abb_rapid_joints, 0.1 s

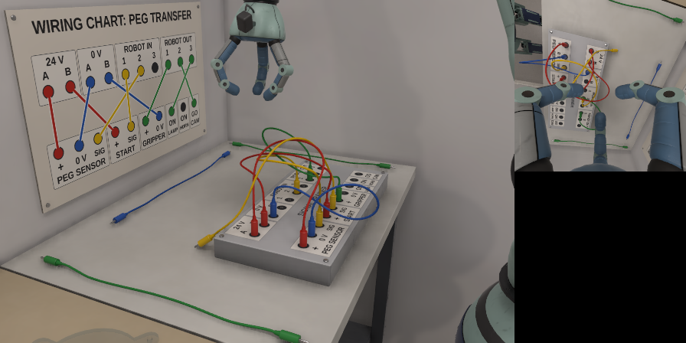R joints 23 7 94 12 71 -4, 426 -136 269, 5 13 -99, 92 -39 -1, 49, tips 0 -34 136, 27 16 133, -27 16 133. Torso joints 255. Base. Camera 139 612 436, 33 -87 -36, -94 -35 -1
MoveAbsJ [23.1,7.4,94.2,12.3,71.1,-3.7], vmax, fine, tool0;
g_MoveTo 49.2;
Set_thumb [0.0,-34.4,135.8];
Set_index [27.4,16.0,132.9];
Set_middle [-27.3,16.0,133.1];
Set_torso [255.0];
Set_base [0.0,0.0,0.0];

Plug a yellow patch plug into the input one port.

MoveAbsJ [19.2,10.5,89.4,11.1,72.0,19.5], vmax, fine, tool0;
g_MoveTo 40.9;
Set_thumb [0.0,-28.4,133.1];
Set_index [23.5,13.5,132.6];
Set_middle [-23.3,13.5,132.7];
